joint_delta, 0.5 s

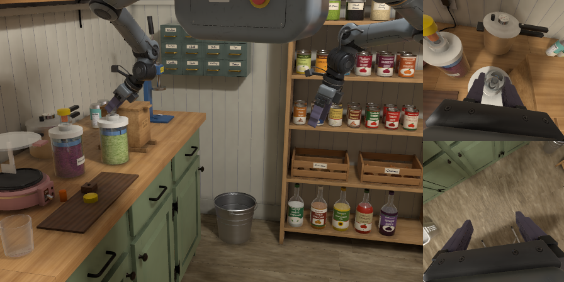R joints 65 24 -87 85 -66 -12 -125, 466 -30 242, -2 29 -96, 100 0 -2, 94. L joints 52 73 -90 72 -62 -44 15, 323 740 224, -14 69 -71, 98 19 0, 38. Torso joints 771. Base. Camera -988 -455 657, 82 47 -31, 50 -87 -1

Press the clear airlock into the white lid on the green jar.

L494493497489513503496488 B500500500
